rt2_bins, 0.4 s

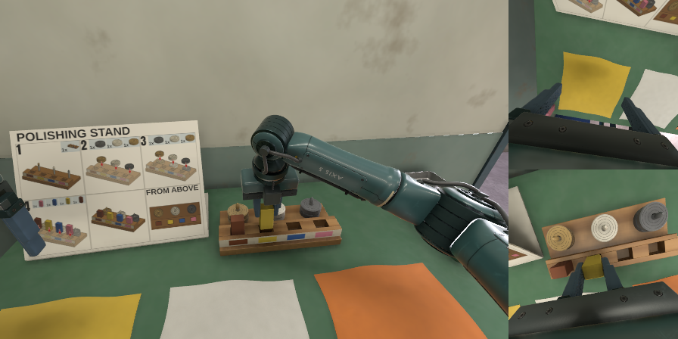R 527 -79 103, 22 0 -98, 3 -100 1, 32. L 368 333 209, -1 0 -100, 1 -100 0, 110. Base. Head -6 31. Camera 119 -9 467, 85 -9 -52, -10 -99 0

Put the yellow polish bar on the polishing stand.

0 128 129 123 128 128 128 195 128 128 128 128 128 128 0 128 128 128 128 128
